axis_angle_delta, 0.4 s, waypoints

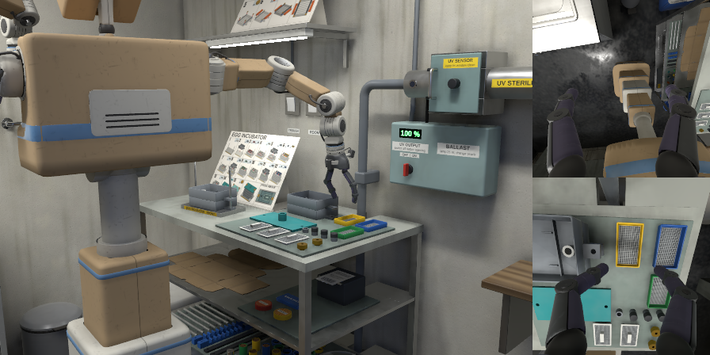R -42 -721 101, 1 -18 -98, -100 -7 0, 68, tips 0 -27 146, 0 58 147. L 430 124 398, 0 0 -100, -1 -100 0, 126, tips 0 75 146, 0 -74 147. Base. Camera -1223 432 458, 80 -58 -18, -59 -81 -1

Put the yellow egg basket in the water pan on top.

right position: -0.1 0.3 -7.0; rotation: 0.57 0.82 -0.01 0.6; gripper: 6.8; thumb: 0.0 -0.1 0.1; index: 0.0 0.0 0.0
left position: 0.0 0.0 0.0; rotation: -0.09 0.90 0.43 0.1
base: 0.0 0.0 0.0
